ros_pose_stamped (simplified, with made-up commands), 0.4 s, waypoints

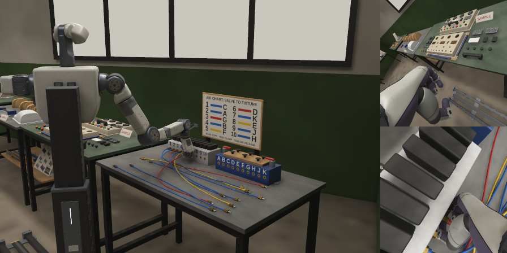R 366 -633 30, 51 23 -83, -68 -49 -55, 2, tips 17 34 106, 18 56 109, 7 45 62, -10 44 55, -22 42 51. L 501 254 317, 0 0 -100, -100 0 0, 15, tips 17 -25 106, 17 -68 107, 6 -44 74, -10 -40 66, -21 -39 60. Base. Camera -1789 -329 728, 96 -15 -22, -15 -99 0
right_pose: {position: {x: 0.3657, y: -0.6335, z: 0.0304}, orientation: {x: -0.844, y: 0.450, z: -0.180, w: 0.231}}
right_gripper: {position: 0.0019}
right_thumb: {thumb_x: 0.0174, thumb_y: 0.0338, thumb_z: 0.1061}
right_index: {index_x: 0.0185, index_y: 0.0561, index_z: 0.1085}
right_middle: {middle_x: 0.0066, middle_y: 0.0451, middle_z: 0.0624}
right_ring: {ring_x: -0.0104, ring_y: 0.0437, ring_z: 0.0555}
right_little: {little_x: -0.0221, little_y: 0.0418, little_z: 0.0506}
left_pose: {position: {x: 0.5011, y: 0.2542, z: 0.3170}, orientation: {x: 0.707, y: -0.707, z: 0.001, w: 0.000}}
left_gripper: {position: 0.0155}
left_thumb: {thumb_x: 0.0170, thumb_y: -0.0254, thumb_z: 0.1063}
left_index: {index_x: 0.0172, index_y: -0.0683, index_z: 0.1074}
left_middle: {middle_x: 0.0065, middle_y: -0.0435, middle_z: 0.0745}
left_ring: {ring_x: -0.0100, ring_y: -0.0398, ring_z: 0.0662}
left_little: {little_x: -0.0209, little_y: -0.0387, little_z: 0.0595}
base: {forward: 0.0000, left: 0.0000, turn_left: 0.000}

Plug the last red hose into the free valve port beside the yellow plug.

right_pose: {position: {x: 0.3750, y: -0.6412, z: 0.0330}, orientation: {x: -0.805, y: 0.470, z: -0.200, w: 0.304}}
right_gripper: {position: 0.0000}
right_thumb: {thumb_x: 0.0200, thumb_y: 0.0551, thumb_z: 0.0915}
right_index: {index_x: 0.0255, index_y: 0.0288, index_z: 0.0846}
right_middle: {middle_x: 0.0066, middle_y: 0.0451, middle_z: 0.0616}
right_ring: {ring_x: -0.0105, ring_y: 0.0438, ring_z: 0.0554}
right_little: {little_x: -0.0222, little_y: 0.0417, little_z: 0.0507}
left_pose: {position: {x: 0.5017, y: 0.2535, z: 0.3169}, orientation: {x: 0.707, y: -0.707, z: 0.000, w: 0.000}}
left_gripper: {position: 0.0161}
left_thumb: {thumb_x: 0.0164, thumb_y: -0.0246, thumb_z: 0.1063}
left_index: {index_x: 0.0170, index_y: -0.0687, index_z: 0.1070}
left_middle: {middle_x: 0.0065, middle_y: -0.0435, middle_z: 0.0746}
left_ring: {ring_x: -0.0100, ring_y: -0.0397, ring_z: 0.0662}
left_little: {little_x: -0.0206, little_y: -0.0388, little_z: 0.0596}
base: {forward: 0.0000, left: 0.0000, turn_left: -0.001}
